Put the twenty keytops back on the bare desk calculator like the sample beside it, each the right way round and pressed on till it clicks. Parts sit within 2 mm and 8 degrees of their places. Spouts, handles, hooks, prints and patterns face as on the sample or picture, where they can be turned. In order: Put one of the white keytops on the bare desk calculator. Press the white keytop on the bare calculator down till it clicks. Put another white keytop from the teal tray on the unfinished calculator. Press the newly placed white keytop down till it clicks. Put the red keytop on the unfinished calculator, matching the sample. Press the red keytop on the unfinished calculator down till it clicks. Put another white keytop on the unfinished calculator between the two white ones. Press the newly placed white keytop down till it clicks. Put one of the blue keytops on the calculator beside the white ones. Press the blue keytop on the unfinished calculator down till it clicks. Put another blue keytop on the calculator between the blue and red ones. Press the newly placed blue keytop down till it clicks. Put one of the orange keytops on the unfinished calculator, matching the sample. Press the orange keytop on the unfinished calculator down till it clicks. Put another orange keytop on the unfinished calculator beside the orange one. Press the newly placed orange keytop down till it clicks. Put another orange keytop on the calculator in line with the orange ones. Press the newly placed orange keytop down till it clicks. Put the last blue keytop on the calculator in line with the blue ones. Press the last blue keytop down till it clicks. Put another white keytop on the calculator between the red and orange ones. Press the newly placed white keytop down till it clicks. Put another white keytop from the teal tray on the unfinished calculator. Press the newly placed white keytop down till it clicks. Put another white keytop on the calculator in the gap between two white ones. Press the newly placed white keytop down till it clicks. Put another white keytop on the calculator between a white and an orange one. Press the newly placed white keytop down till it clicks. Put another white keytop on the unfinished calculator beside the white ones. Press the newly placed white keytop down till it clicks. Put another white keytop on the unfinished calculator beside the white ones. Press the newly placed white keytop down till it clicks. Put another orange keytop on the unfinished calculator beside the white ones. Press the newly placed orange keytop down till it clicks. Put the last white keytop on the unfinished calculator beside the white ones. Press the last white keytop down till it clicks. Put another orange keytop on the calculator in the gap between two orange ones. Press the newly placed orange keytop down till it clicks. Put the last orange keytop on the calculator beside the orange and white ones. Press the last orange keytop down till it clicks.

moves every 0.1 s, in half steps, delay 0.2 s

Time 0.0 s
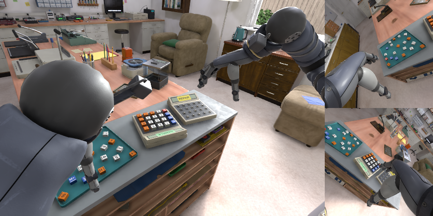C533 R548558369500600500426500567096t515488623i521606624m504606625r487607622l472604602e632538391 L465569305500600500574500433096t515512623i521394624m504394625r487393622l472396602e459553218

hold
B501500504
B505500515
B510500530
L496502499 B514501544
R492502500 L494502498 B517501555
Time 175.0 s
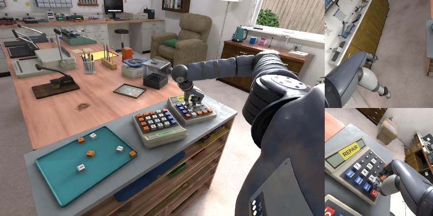C533 R550614438500600500589500545006t515533624i515563625m507545563r490542556l478542550e600547401 L437559245500600500598500480096t515512623i521394624m504394625r487393622l472396602e475543167

R517500514501510498500
R503500503503504499500
hold
hold
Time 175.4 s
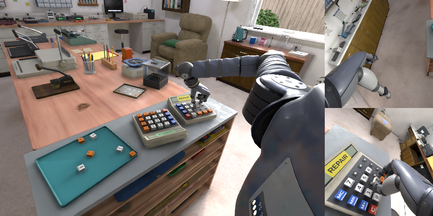C533 R553614440500600500592500539006t515533624i515563625m507545563r490542556l478542550e602547400 L437559245500600500598500480096t515512623i521394624m504394625r487393622l472396602e475543167

R502512501495500509500
R502524501492500519500
R504524501492502520500
R506520502492500519500
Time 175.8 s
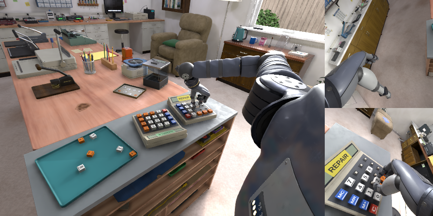C533 R553617440493600497592507539006t515533624i515563625m507545563r490542556l478542550e604547399 L437559245500600500598500480096t515512623i521394624m504394625r487393622l472396602e475543167

R504516501495500511500
R500512500t501510497i502489497
R498508499t500503499i500496499
R500504500t500499500i500501500
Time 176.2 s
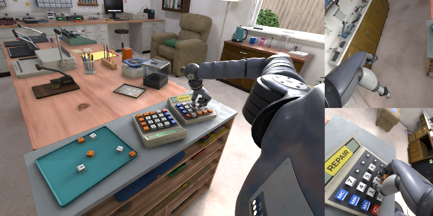C533 R554620440485599494591516538006t515533624i515563625m507545563r490542556l478542550e606548398 L437559245500600500598500480096t515512623i521394624m504394625r487393622l472396602e475543167

Rt500498500i500502500
R502496501t500497500i500503500
R498490499505500491500
R499484497508500481500
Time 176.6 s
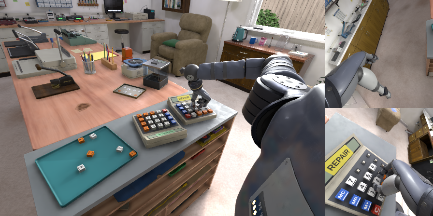C533 R554621440485599494591516538010t515530624i515566625m507545563r490542556l478542550e606548398 L437559245500600500598500480096t515512623i521394624m504394625r487393622l472396602e475543167

R504482499510500476500t500498500i500499500m500499502r500499502l500499501
R515484500510500476500t500495500i500503500m500499506r500499504l500499503
R524488505509500478500t500487500i500511500m500498507l501498506
R529490509508500481500m499500506r500499506l501499504
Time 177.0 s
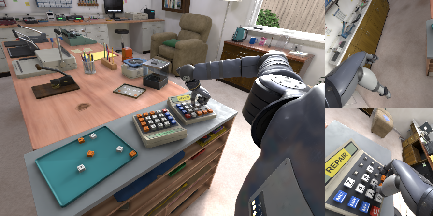C533 R556617441503600501592497538015t515526624i515568625m507544567r490541558l478541552e602546400 L437559245500600500598500480096t515512623i521394624m504394625r487393622l472396602e475543167

R524494510506500487500i500508500m499500505l501498504
R517502507504500493500t500496500m499500504r500500504l501498503
R510512503501500496500m500500503r500500502
R504520501r500500502l500500502
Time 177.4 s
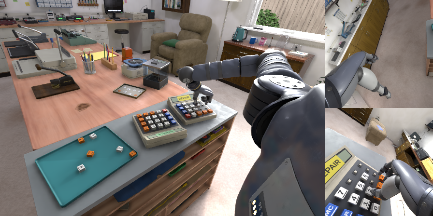C533 R561616442511599505592488538029t515516624i515578625m506543573r490541563l479539557e601545400 L437559245500600500598500480096t515512623i521394624m504394625r487393622l472396602e475543167

R500528500e491506503
R500536500r500500502e488510505
R504540501t501497501
Rt500494502
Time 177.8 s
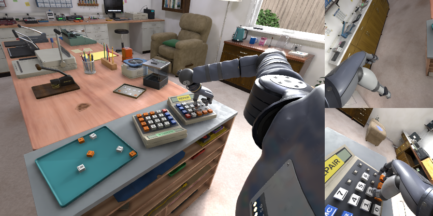C533 R560618442509599506592489538025t515520623i515578625m506544574r490541566l478539559e601546401 L437559243500600501598500480096t515512623i521394624m504394625r487393622l472396602e475543167

R506522506t500492502
R506506506497500497500t500498502i500496500
R506492506494500506500t500503501i500492500
R504478501491498516500t501503500i500495500m500500499r500500499
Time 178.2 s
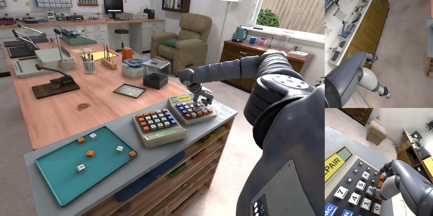C533 R561618442508600504592491538027t514518624i515577625m506544574r490541566l478539559e602546400 L437560244500600500598500480096t515512623i521394624m504394625r487393622l472396602e475543167

R492474491494492513500t501510499i501491499m500500497r500500497l501501498
R475480478498482506500t501515497i501487497
R449492461500472500500t500503500i500496500m500500501r500500501l500500501
R427500446500468500500t499497501i499502501
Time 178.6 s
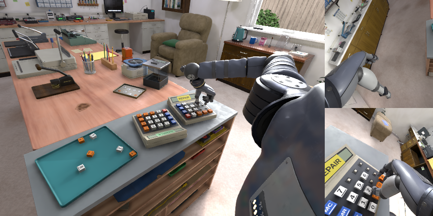C533 R559614440500600500589500545013t516527623i516567624m506544572r490541564l479540558e607546397 L437559245500600500598500480096t515512623i521394624m504394625r487393622l472396602e475543167

R417500437500466500500t500500501i500499500m500500501r500500501l500500501
R418498435500464500500t500499500i500499500m500500501r500500501
R418500435500464500500t501506499i501493499m500500499r500500498e451504523
R419500437498466499500t500498501i499502501m500500501r500499500l500500501
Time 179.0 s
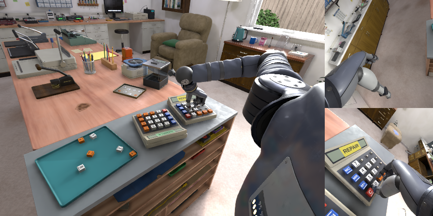C533 R542614428500600500575500566011t515528624i516565624m506543573r490541566l479539559e600545401 L437559245500600500598500480096t515512623i521394624m504394625r487393622l472396602e475543167

R416500439498466499500i499503501
R417500437500464500500r500500501
R418500435500464500500t500499500
R419500435499466502500
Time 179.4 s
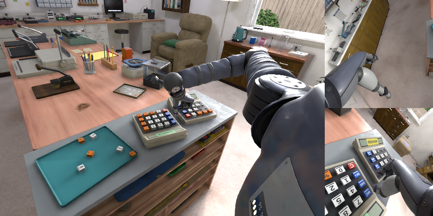C533 R524614414500600500555499583013t515527625i515567625m506543574r490540566l478539560e586545407 L437559245500600500598500480096t515512623i521394624m504394625r487393622l472396602e475543167

R419500437497466501500
R417500437498464499500
R417500437500464500500
R417500437499464502500
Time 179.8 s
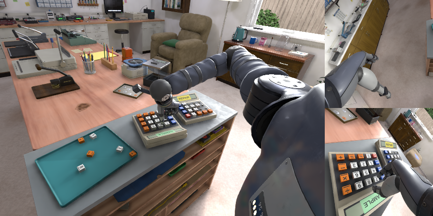C533 R504614398501600500528500596014t515527624i515567626m506543574r490540566l478539560e567545410 L437559245500600500598500480096t515512623i521394624m504394625r487393622l472396602e475543167

R417500437499466502500e410496493
R419500437500466500500e409490489
R419498437500464500500
R418500435500464500500
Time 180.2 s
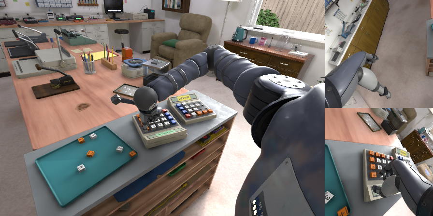C533 R486614385501600500502500600014t515527624i515567626m506543574r490540566l478539560e547545408 L437559245500600500598500480096t515512623i521394624m504394625r487393622l472396602e475543167

R418500435499464502500
R419500437499466502500
R419500437499466502500
R417500437500464500500e431492466
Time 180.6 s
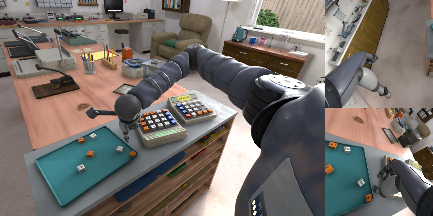C533 R468614371500600500476500597014t515527624i515567626m506543574r490540566l478539560e530545403 L437559245500600500598500480096t515512623i521394624m504394625r487393622l472396602e475543167

R419502437500464500500
R419504437499466502500
R419510437499466502500
R422514440500466500500
